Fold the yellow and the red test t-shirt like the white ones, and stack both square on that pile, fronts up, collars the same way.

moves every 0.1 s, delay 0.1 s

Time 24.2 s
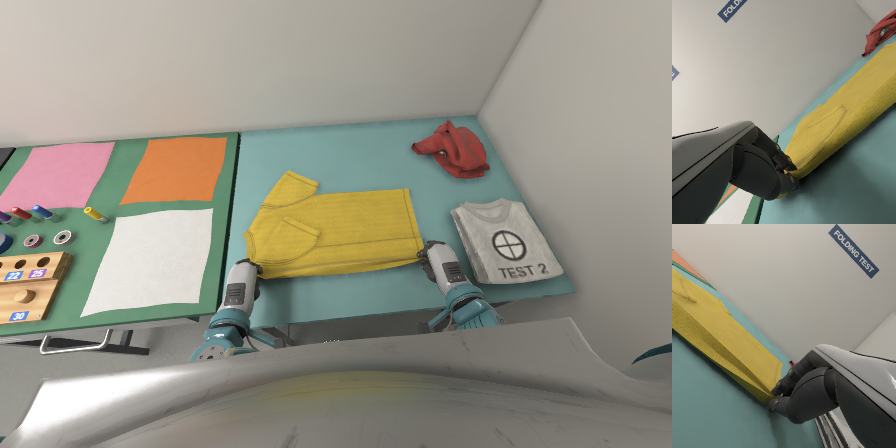C560 R552642308495587550491450586000t516537625i521552626m505549625e586597198 L456642298495587550509550414000t514464625i521450625m504452625e397599219 E494560

R500498499t500508496i500500498m499510500 L500498499t502491496i500495500m500490500
Rt499486500i500518500m499523501 Lt501512499i500479500m501478500
R500498498t499480500i500521500m500520500 L500499498t501519500i500479500
R500497498t499478500i499522498m500518500 L500498498t500522501i500478499m501482500
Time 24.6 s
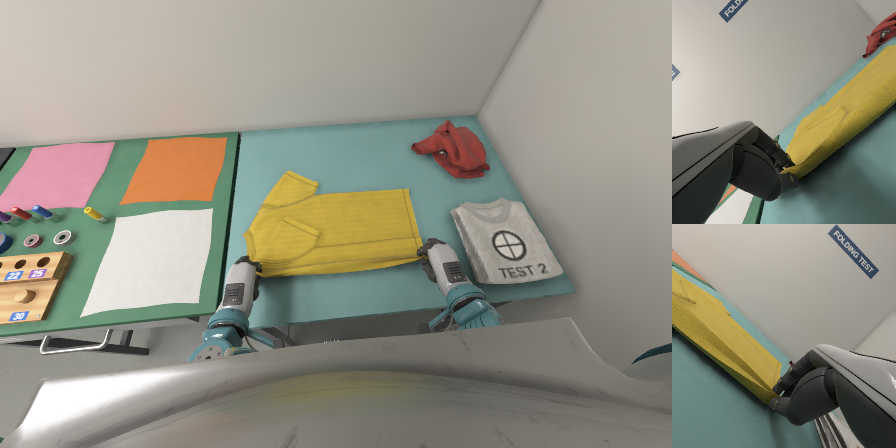C560 R552642307495587550491450586006t516537623i521557626m504558625e586597198 L456642298496587550509550414005t515463623i521443626m503442625e396599219 E494560

R501498496t500490500i500510499m500508500 L500498496t500511500i500490499m500491500
R501499495t500498500i500502499m500503500 L500498495t500503500i500497500
R501499494 L501499494m500499500
R500498493 L501499492t500499500
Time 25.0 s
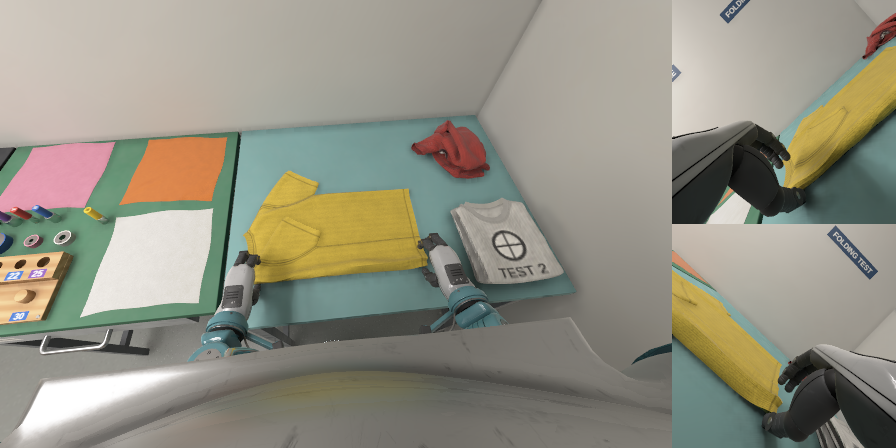C560 R552641306495587550491450586042t515518624i521576625m504575625e586595197 L456641296496587550509550414042t515482624i521424625m504425625e396599218 E494560

R501498489 L501499489
R501497486 L501497486
R501493482499501500500e501486485 L501492482499500500500
R502487482497501500500e509484488 L500486481497500500500
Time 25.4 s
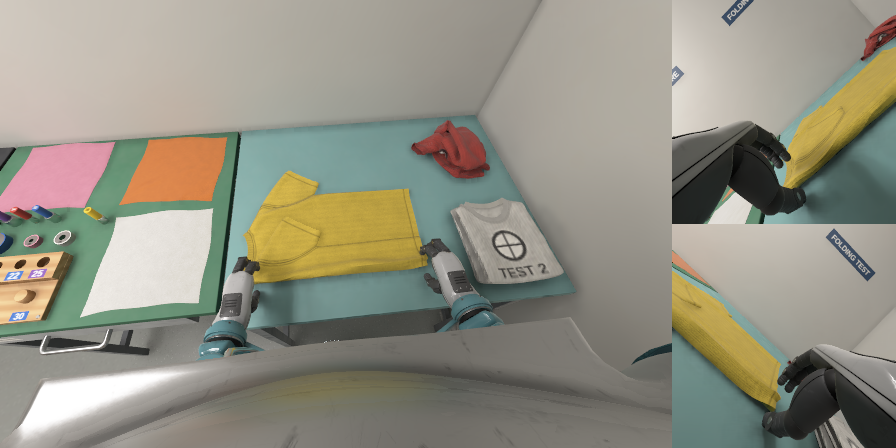C560 R553640302495587550491450586041t515519624i521575625m504574625e585592192 L457640292495587550509550414041t515481624i521425625m504425625e395598216 E494560

R502479489494500499500 L499480488494500500500
R501475498492500499500 L498476498492500499500e494496506
R500480502493500499500 L499482502494500499500e496498508
hold
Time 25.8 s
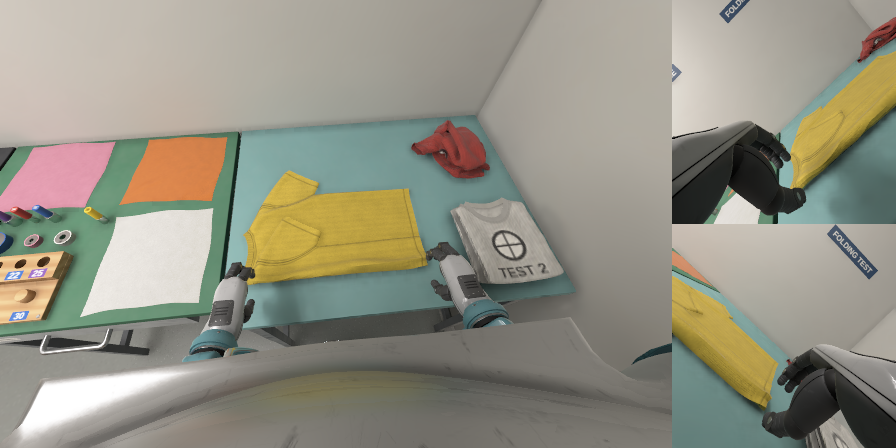C560 R553632297496590543491457590041t515519624i521575625m504574625e593587192 L456633287496590543509543410041t515481624i521425625m504425625e393596214 E494560

R499497500499499500500
L500500500
R500500500500500500500
hold
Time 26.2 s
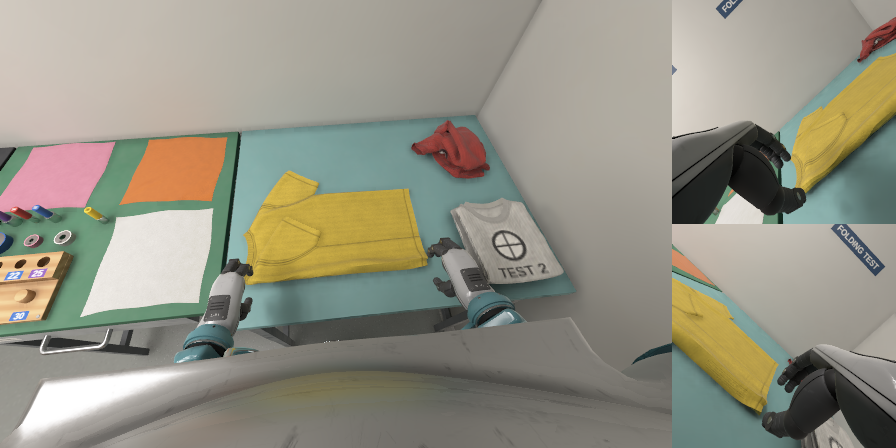C560 R553630297496592540491460591041t515519624i521575625m504574625e597587195 L456631287496591541509541409041t515481624i521425625m504425625e392595215 E494560

hold
R500500505499500500500t500505500i500496500m500496500 L501498506499500500500i500501500
R500500510498500500500 L503497514497500500500t500490499i500507499m500503500
R499500516496500500500m500496500 L505496523495500500500t500498500i500502500m500502500
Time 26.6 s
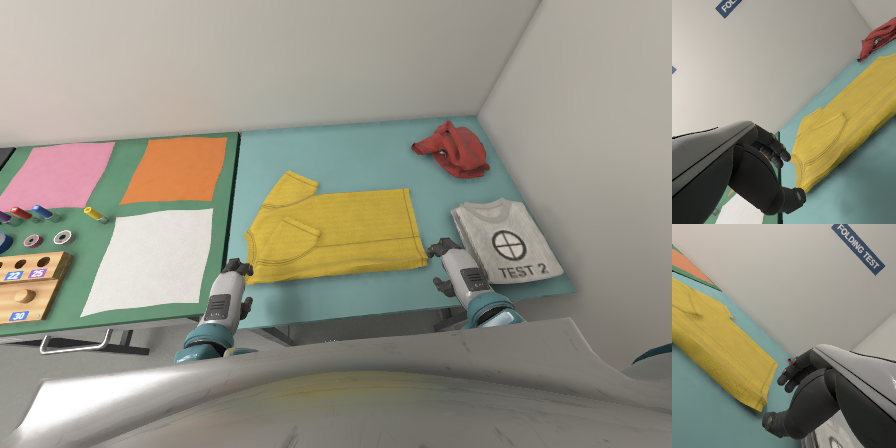C560 R553630298496592540491460591039t515520624i521574625m504574625e597588195 L456631288496591541509541409040t515481624i521426625m504425625e393596216 E494560

R498499520495500499500t500503500m500499500 L506495529494500500500t500492499i500505499m500503499
R498497523494500499500t501515497i500491499m500496499 L506495535494500500500t501481495i499513497m500508498
R498497525493500499500t500501500i500500501m500500501 L507495538493500499500t500497500i500502500m500501500e514511537
R498498527493500500500t501511497i500493498m500495499 L507496540493500499500t500507501i500495501m500499501e515508540
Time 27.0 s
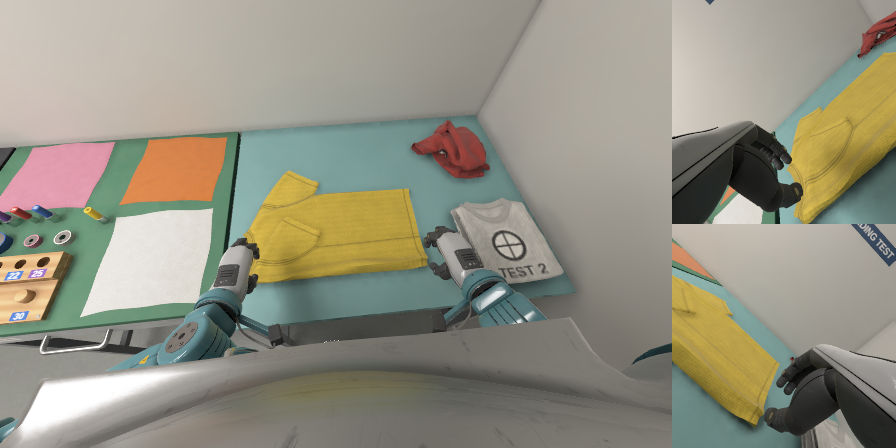C560 R553630305497594534491466594027t515527624i521569625m504570625e601594207 L459629299496594534509534406024t516471623i521433624m504430624e398601225 E494560

R497498528493500500500t499493502i500503501m500501501 L507496540493500499500t499513503e516506539
R497499527493500499500 L507497540494500499500e517504537
R498499527494500499500t499492502i500504501 L508499540494500499500e517501536
R498500528494500500500m500501500 L507500540494500500500
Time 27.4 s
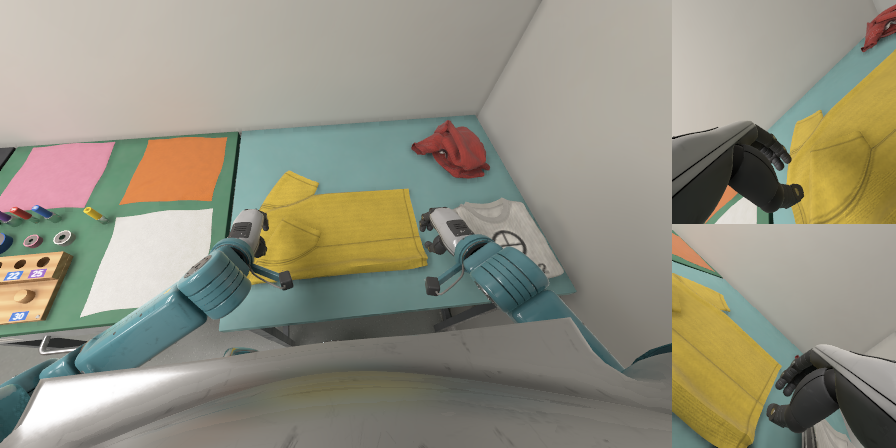C560 R552629316498597524491476597025t515528624i521568625m504568625e601601225 L462627315497597524510524403033t515477624i521429625m504429625e404603241 E494560

R497501528495500500500 L507500540495500500500
R497502528495500500500 L507502539495500499500
R498503528495500499500 L506503539495500499500
R498504528495500499500 L506505539495500499500
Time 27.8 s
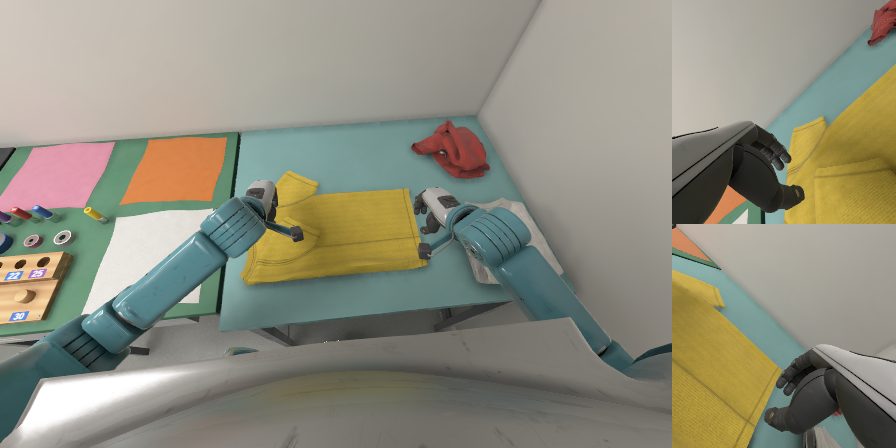C560 R551630327498599516491484598030t515524625i521569625m504569625e598605240 L465628332498599516510516402034t515478625i521429625m504429625e412603255 E494560

R497505528495500500500 L506506539496500499500
R497506528495500500500 L506507539496500499500
R498508528496500500500 L506508539496500500500e517487529
R497510527496500500500 L505509539496500500500
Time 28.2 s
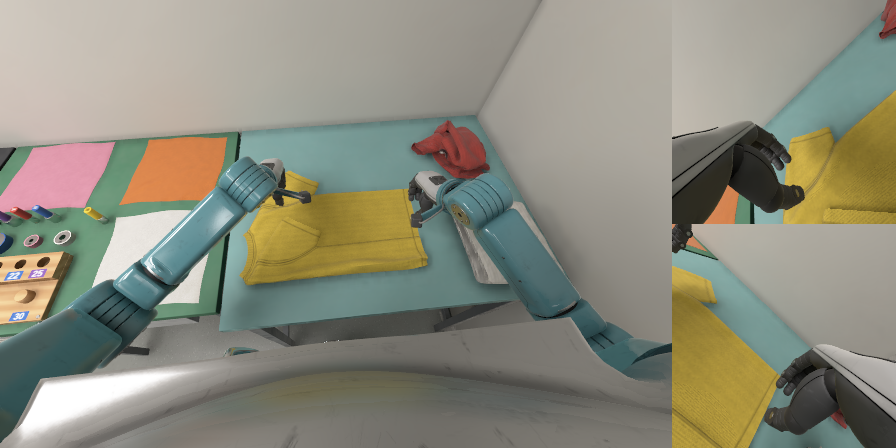C560 R550632339499600508491492599030t515524625i521569625m504569625e594605254 L467631348499600508510508401034t515478625i521429625m504429625e420600267 E494560

R497512526496500500500 L504512537496500499500
R498515522496500499500 L503516531497500499500
R499518517 L502519525498500500500
R499516512498500500500 L501518518498500500500
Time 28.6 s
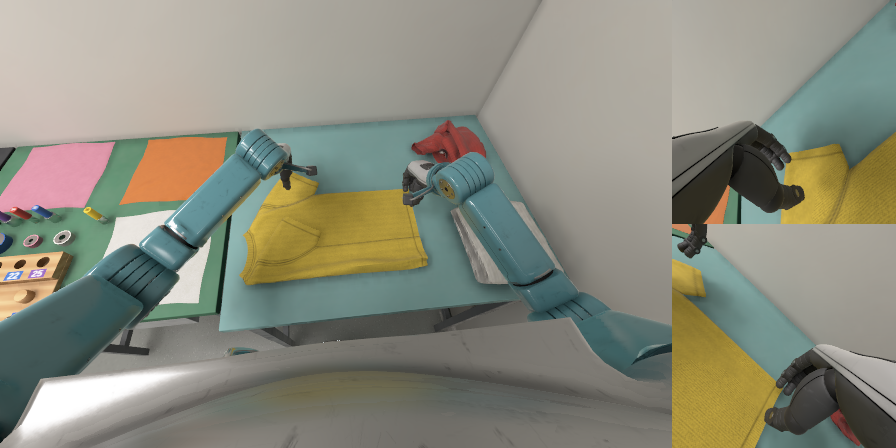C560 R549637349500600502491498600030t515524625i521569625m504569625e589605263 L469636362500600502510502401034t515478625i521429625m504429625e428594278 E494560

R499512508 L501514512
R499506504 L501508506
R500502501
hold
